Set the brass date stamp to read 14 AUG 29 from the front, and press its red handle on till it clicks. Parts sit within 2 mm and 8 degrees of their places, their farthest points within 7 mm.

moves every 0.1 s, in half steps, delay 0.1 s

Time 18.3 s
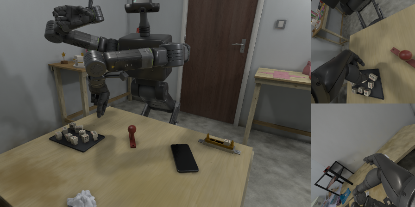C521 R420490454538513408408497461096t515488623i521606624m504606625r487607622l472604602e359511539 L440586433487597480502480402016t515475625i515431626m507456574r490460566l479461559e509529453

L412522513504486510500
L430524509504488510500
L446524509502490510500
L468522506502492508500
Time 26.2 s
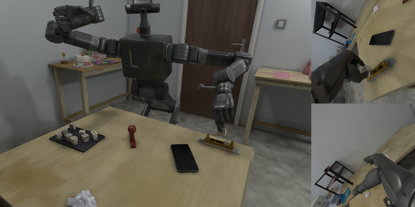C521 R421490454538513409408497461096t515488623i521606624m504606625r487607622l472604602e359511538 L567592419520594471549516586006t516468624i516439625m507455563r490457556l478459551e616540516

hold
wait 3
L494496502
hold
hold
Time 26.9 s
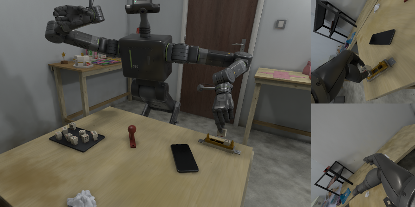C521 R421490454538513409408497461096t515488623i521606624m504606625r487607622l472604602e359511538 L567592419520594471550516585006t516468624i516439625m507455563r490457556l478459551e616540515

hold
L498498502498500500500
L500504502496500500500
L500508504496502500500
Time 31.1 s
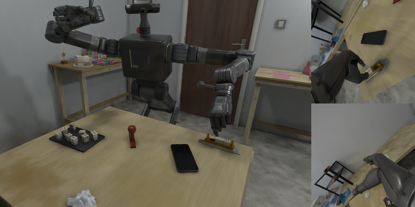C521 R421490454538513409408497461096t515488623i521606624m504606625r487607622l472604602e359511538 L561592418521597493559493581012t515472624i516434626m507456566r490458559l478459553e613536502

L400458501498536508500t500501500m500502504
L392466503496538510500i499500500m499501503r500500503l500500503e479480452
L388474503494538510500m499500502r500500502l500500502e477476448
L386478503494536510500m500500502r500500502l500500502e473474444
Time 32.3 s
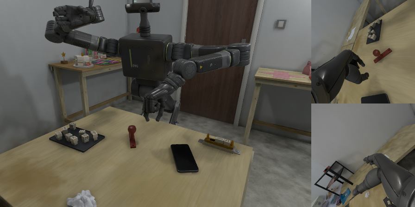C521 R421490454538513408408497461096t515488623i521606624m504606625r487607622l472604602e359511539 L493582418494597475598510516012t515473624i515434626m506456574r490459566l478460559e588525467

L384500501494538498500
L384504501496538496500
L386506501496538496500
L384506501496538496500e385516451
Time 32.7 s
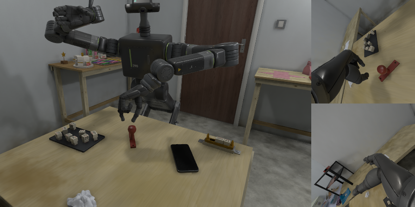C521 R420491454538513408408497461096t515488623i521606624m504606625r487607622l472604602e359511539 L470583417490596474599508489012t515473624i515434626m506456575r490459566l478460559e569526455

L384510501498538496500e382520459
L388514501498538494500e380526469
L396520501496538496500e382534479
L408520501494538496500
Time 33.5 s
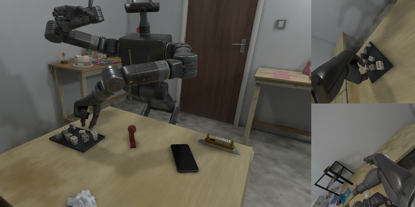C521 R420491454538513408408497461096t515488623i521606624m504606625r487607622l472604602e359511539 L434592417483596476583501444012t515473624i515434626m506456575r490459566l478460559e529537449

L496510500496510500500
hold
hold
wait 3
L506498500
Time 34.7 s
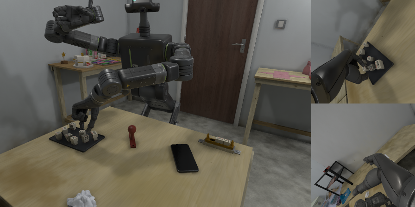C521 R420491454538513409408497461096t515488623i521606624m504606625r487607622l472604602e359511539 L434594417482595475580500440012t515473624i515434626m506456575r490459566l478460559e527539449

L492516508500498500500
L492518508
L496518506
L500514502
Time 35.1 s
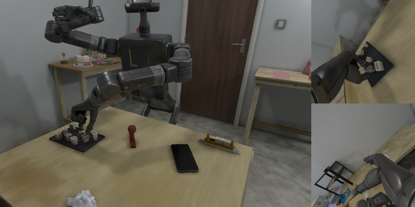C521 R420491454538513408408497461096t515488623i521606624m504606625r487607622l472604602e359511539 L432598418482595475581500441012t515473624i515434626m506456575r490459566l478460559e526541449

L502510500
L502508502
L502508502e498500500
L502508502
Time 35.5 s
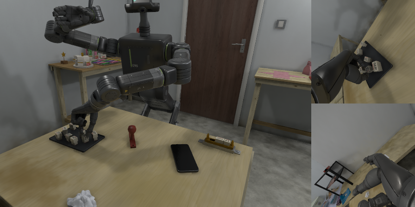C521 R420491454538513409408497461096t515488623i521606624m504606625r487607622l472604602e359511539 L432600418482595475581500441012t515473624i515434626m506456575r490459566l478460559e526542449

L502508500
L502506502
L502504502
L502504502
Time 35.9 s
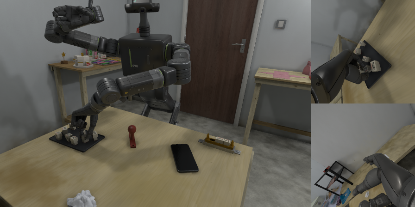C521 R420490454538513409408497461096t515488623i521606624m504606625r487607622l472604602e359511539 L432602418482595475581500441012t515473624i515434626m506456575r490459566l478460559e525542449

hold
hold
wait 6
Lt500495500i501507500
hold
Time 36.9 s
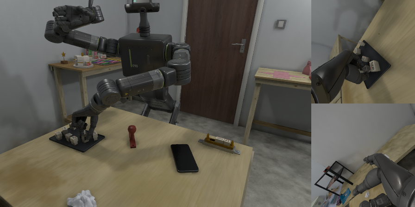C521 R420491454538513409408497461096t515488623i521606624m504606625r487607622l472604602e359511539 L432603418482595475581500441012t515473624i515434626m506456575r490459566l478460559e525543449

Li501507499
Lt500499500
Lt500494498i501508497m500500499r500500499
L500498502t501489497i502511497m500500497r500500497l501500498
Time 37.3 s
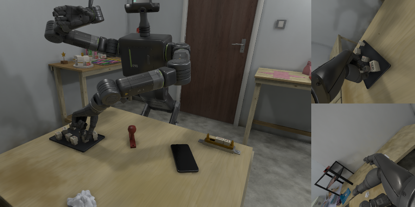C521 R420490454538513409408497461096t515488623i521606624m504606625r487607622l472604602e359511539 L432603418482595475581500441008t515470625i516439626m506456575r490459566l478460559e525543449

Lt501486496i502512496
Lm500500497r500500497l501500497
Li501512496m500500497r500500497
Lm500500497l500500498
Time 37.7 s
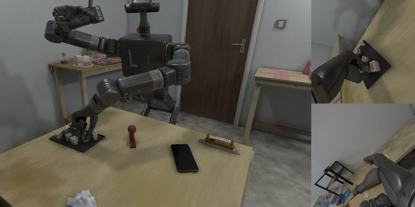C521 R420491454538513409408497461096t515488623i521606624m504606625r487607622l472604602e359511539 L432603418482595475581500441006t515469624i516440625m506456571r490459563l479460557e525543449

Lm500500497r500500497l500500498
hold
Lm500500497r500500497l500499498
L502494502
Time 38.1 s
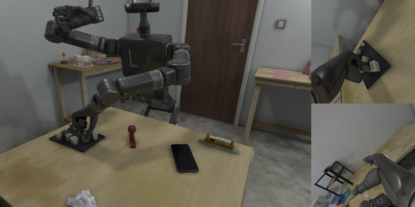C521 R420490454538513409408497461096t515488623i521606624m504606625r487607622l472604602e359511539 L432603418482595475581500441006t515469624i516440625m507456568r490460559l479460554e525543449

L502478502m500500497r500499497l500499498
L504460502
L506446502500492502500m500500497l500499498
L512440502502482504500
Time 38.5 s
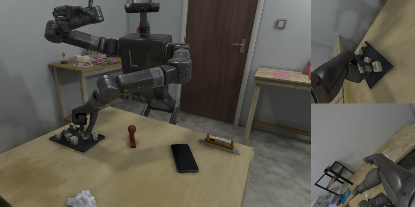C521 R420491454538513409408497461096t515488623i521606624m504606625r487607622l472604602e359511539 L432597418482595475582500442006t515469624i516440625m507456565r490459557l478459552e527540449

L534442502504474504500t502487496m500499498r499499499e556456495
L560446501504466506500e582450497
L588454503504464506500e610452505
L606460507506462506500e620460513
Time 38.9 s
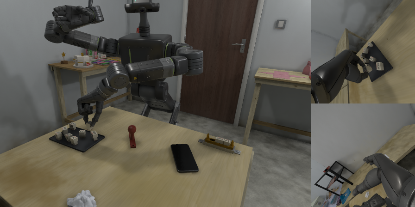C521 R420490454538512409408497461096t515488623i521606624m504606625r487607622l472604602e359511539 L443586419484595473592504461006t516469624i516440626m507455563r490458556l478458551e542530449

L616468507506462508500e622466523
L616476505504462508500e618474533
L616482505504464506500e616478543
L618486507504464506500e609486549
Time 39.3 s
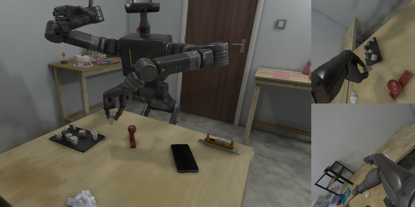C521 R421490454538513409408497461096t515488623i521606624m504606625r487607622l472604602e359511539 L466581419487595473599510487006t516469624i516440626m507455563r490458556l478458551e567524455

L616488507504462506500e605488557
L618492505504462506500
L616492505502462506500
L618496505502462506500
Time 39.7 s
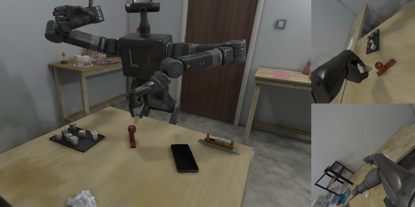C521 R421490454538513409408497461096t515488623i521606624m504606625r487607622l472604602e359511539 L490580420489595471598515513006t516469624i516440626m507455563r490458556l478458551e588524468

L618498507502462506500
L616500505504462506500
L616500505504462506500
L616502505502462504500
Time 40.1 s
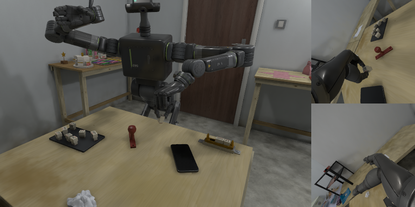C521 R421490454538513409408497461096t515488623i521606624m504606625r487607622l472604602e359511539 L514580421492595471590519539006t516469624i516440626m507455563r490458556l478458551e604530485

L616506505502464504500
L616508505502464504500
L614512505502462504500e533532590
L612516505500462504500e525534588
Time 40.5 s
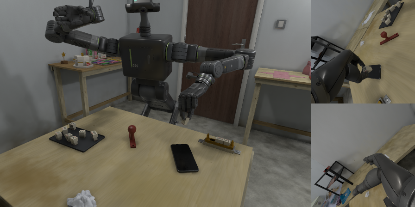C521 R421490454538513409408497461096t515488623i521606624m504606625r487607622l472604602e359511539 L538582421497596471576521561006t516469624i516440626m507455563r490458556l478458551e614536504

L604520505500462504500e517534580
L596522505500462506500
L576524505500466506500
L558528503498468504500
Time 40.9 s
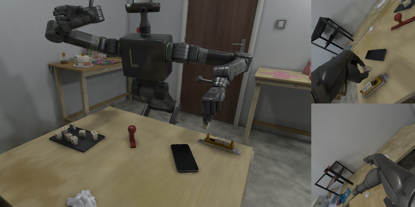C521 R421490454538513409408497461096t515488623i521606624m504606625r487607622l472604602e359511539 L557587422500596470557524578006t516469624i516440626m507455563r490458556l478458551e617541518

L534526502498474502500
L516522502500482502500
hold
L500502502500496500500
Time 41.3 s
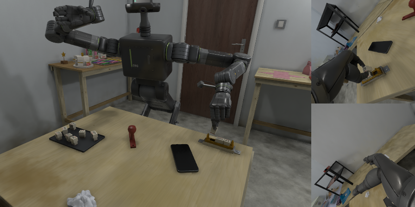C521 R421490454538513409408497461096t515488623i521606624m504606625r487607622l472604602e359511539 L562592422502595470546525585006t516469624i516440626m507455563r490458556l478458551e617542521

hold
hold
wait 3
L496496500
hold
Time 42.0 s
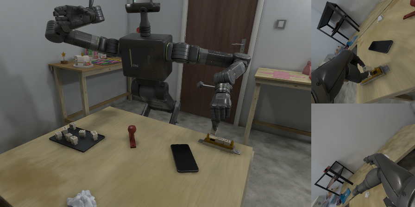C521 R421490454538513409408497461096t515488623i521606624m504606625r487607622l472604602e359511539 L562592422503595470545525585006t516469624i516440626m507455563r490458556l478458551e617542521

hold
hold
L498500502
L498504500500500498500
L498508500502500498500t500488496r500499500
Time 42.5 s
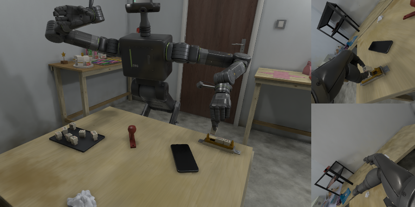C521 R421490454538513409408497461096t515488623i521606624m504606625r487607622l472604602e359511539 L562592422503595470545525585006t516469624i516440626m507455563r490458556l478458551e617542520

L500510500504500498500
L500510500502500498500
L500510500
L498510502
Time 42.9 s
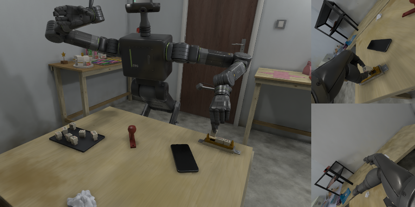C521 R421490454538513409408497461096t515488623i521606624m504606625r487607622l472604602e359511539 L562595422504596472546523586006t515469624i516440626m507455563r490457556l478458551e617542519

L498510502
L498510502
L498510502
L498508502
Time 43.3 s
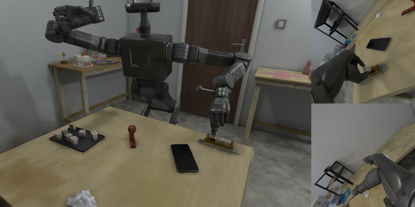C521 R421490454538513409408497461096t515488623i521606624m504606625r487607622l472604602e359511539 L562597422504596472546523586006t515469624i516440626m507455563r490457556l478458551e617542518

L500506502
L502502500500500498500
L500500500498500494500
L496500502492500486500
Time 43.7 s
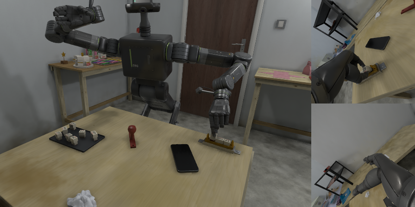C521 R421490454538513409408497461096t515488623i521606624m504606625r487607622l472604602e359511539 L562598422506596471546523586006t515469624i516440626m507455563r490457556l478458551e617542518

L494500506488500482500
L494498508490500484500
L498496508494500490500
L500498506500500494500
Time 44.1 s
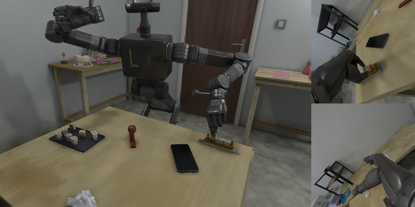C521 R421490454538513409408497461096t515488623i521606624m504606625r487607622l472604602e359511539 L562599423515593465549524584006t515469624i516440626m507455563r490457556l478458551e617542518

L498500502506500494500
L496500498514500492500t502487496
L494502494522500488500
L494504492524500486500
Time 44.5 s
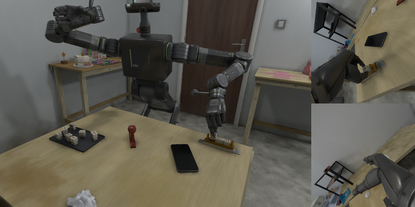C521 R421490454538513408408497461096t515488623i521606624m504606625r487607622l472604602e359511539 L561599422520594473550514586006t515468624i515440626m507455563r490457556l478458551e616540513

L492506492522500488500
L494510494518500490500
L496512496514500492500
L498508498
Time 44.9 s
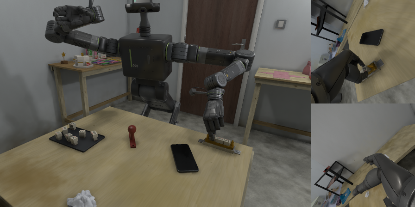C521 R421491454538513409408497461096t515488623i521606624m504606625r487607622l472604602e359511539 L561601421527595485550499586006t516468624i515439626m507455563r490457556l478458551e614537504

L498506500502500498500
hold
L500500502500500500500
hold
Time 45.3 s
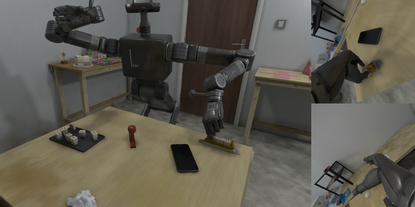C521 R421490454538513409408497461096t515488623i521606624m504606625r487607622l472604602e359511539 L561602421528595486550498586006t516468624i515439626m507455563r490457556l478458551e613536503

L500498502
Lt501489497
Lt500495499i501506499
Lt500501500i500499500
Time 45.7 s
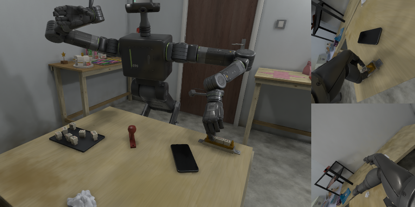C521 R421490454538513409408497461096t515488623i521606624m504606625r487607622l472604602e359511539 L561602421528595486550498586006t516469624i515439626m507455563r490457556l478458551e613536503

L500496502
Lt500501500i500498500
L498486500t500502500i500498500
L498470500t500503500i499497500
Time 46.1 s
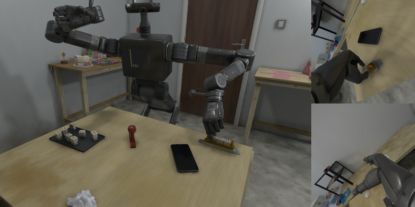C521 R421490454538513409408497461096t515488623i521606624m504606625r487607622l472604602e359511539 L561601421528595487550497586009t515470624i515437626m507455563r490457556l478458551e613536503

L492454502500500502500t500509500i500490499m500500502r500501504l500501501
L486444504498502504500t500514500i500486499m500501507l501502505
L464438504496502508500t500513501i500487500m500501505r500502507l500501504
L440440505496504512500t500507500m500500506l500501503
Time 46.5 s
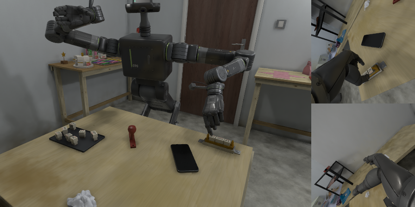C521 R421490454538513409408497461096t515488623i521606624m504606625r487607622l472604602e359511539 L558592421525596485551500586028t515483624i515424625m507456568r490459561l478460555e614536504

L416446507494504514500t500503500i500497500m499500506r500499503l500500502
L402458507494504514500r500500502
L394466509492502514500m500501503r500500502l501500502
L392474509492502514500
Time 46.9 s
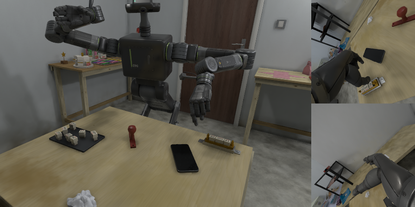C521 R421490454538513408408497461096t515488623i521606624m504606625r487607622l472604602e359511539 L539583422515597481553509585032t515486624i515421625m506456574r490459565l478460557e610533495

L392480509494504514500l500500502
L390484509494504514500r500501501l500500502e457470428
L390486509492504516500e447470429
L390490509492504516500
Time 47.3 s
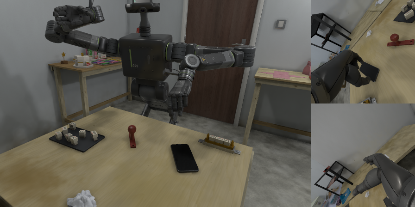C521 R421490454538513408408497461096t515488623i521606624m504606625r487607622l472604602e359511539 L517580423505597476553518583032t515486624i515421625m506457574r490460566l478460559e602527481

L390496509494504516500
L392498509496504514500
L396500509498506514500
L406504507502506516500e437496449
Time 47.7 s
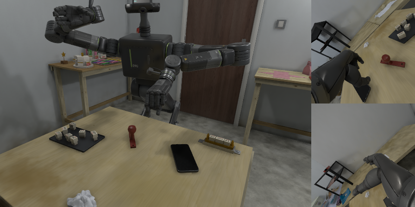C521 R421490454538513408408497461096t515488623i521606624m504606625r487607622l472604602e359511539 L494580424495596473554525580032t515486624i515421625m506457574r490460566l478460559e588525467

L422506505502506516500e444500461
L436510505502504514500
L454512504500504510500
L472512504498504508500
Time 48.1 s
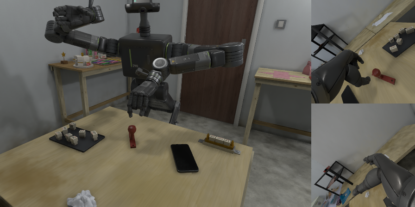C521 R420491454538513409408497461096t515488623i521606624m504606625r487607622l472604602e359511539 L480582425485596475554529579032t515486624i515421625m506457574r490460566l478460559e579526461

L488508502498502506500
L496504502
hold
hold
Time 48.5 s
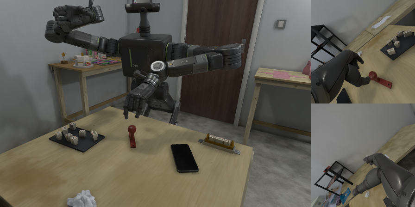C521 R420490454538513409408497461096t515488623i521606624m504606625r487607622l472604602e359511539 L479583425483595475554531579032t515486624i515421625m507457574r490460566l478460559e578528460

hold
hold
hold
L504498502
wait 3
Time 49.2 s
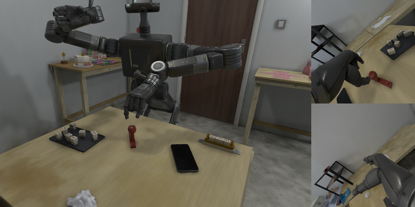C521 R420490454538513409408497461096t515488623i521606624m504606625r487607622l472604602e359511539 L479584425483595475554531579032t515486624i515421625m507457574r490460566l478460559e578528460

hold
Lt500503501i501495501m499500506
Lt500512501i503487501m499497523
Lt500520500i505478500m498475543
Lt500522498i506480498m500442543
Li506487498m500441527
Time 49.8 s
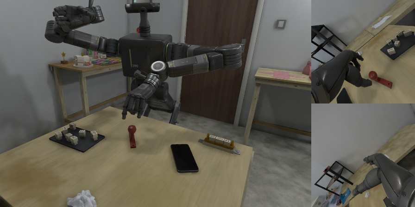C521 R420490454538513409408497461096t515488623i521606624m504606625r487607622l472604602e359511539 L479584425483595475554531579073t515504625i520399626m504434618r490460566l478460559e578528460

Lm502464507
Lm501485500
Lt500501500
hold
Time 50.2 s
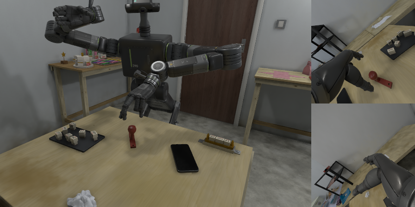C521 R421490454538513409408497461096t515488623i521606624m504606625r487607622l472604602e359511539 L479584425483595475554531579096t515512623i524396625m506394626r490460566l478460559e578528460

hold
L500520502t500498501i500502501m500502500
L500538502t500493502i500508501m500508500
L500542502t500488501i500512500m500512499
L500528502t500488501i500511500m500511500
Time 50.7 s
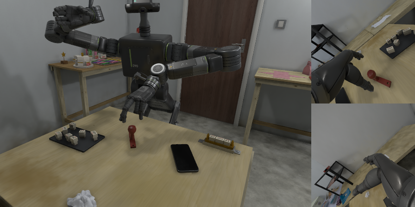C521 R420490454538513409408497461096t515488623i521606624m504606625r487607622l472604602e359511539 L479589425483595475554531579093t515508624i524401626m506399626r490460566l478460559e578531460

L500520502t500490500i500510500m500512500
L500516502t500491499i500512500m501512500e498506498
L502514502t500490500i500511500m501512500e496502498
L500510502t500489500i500510500m500512500
